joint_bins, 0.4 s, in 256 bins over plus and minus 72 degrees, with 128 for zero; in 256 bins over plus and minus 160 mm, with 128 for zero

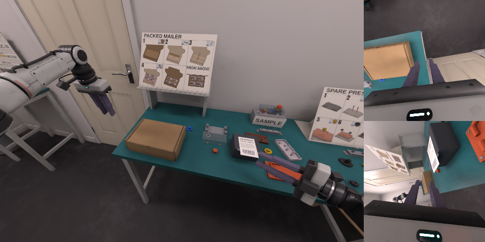R joints -31 52 15 108 -44 38 17, 448 -302 133, 70 68 -19, -33 8 -94, 32. L joints 92 31 -82 38 85 -89 -8, 660 356 203, 14 -4 -99, 26 97 0, 32. Torso joints 385. Base. Head 0 39. Camera 155 1 565, 77 1 -64, 1 -100 0

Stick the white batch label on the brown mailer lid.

126 128 130 128 128 128 128 63 128 128 128 128 128 128 128 64 128 128 128 128 128 128
